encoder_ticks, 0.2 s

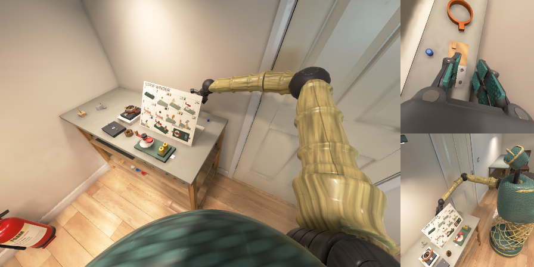R joints 103 35 60 81 102 35 -9, 981 -143 71, 46 35 -82, 75 -65 14, 37. Torso joints 584. Base. Camera 130 -16 635, 69 -14 -71, -20 -98 0
3224,2444,2726,2970,3209,2443,1944,37,584,0,0,2048

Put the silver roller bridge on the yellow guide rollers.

3221,2443,2724,2969,3206,2438,1946,37,584,0,0,2048
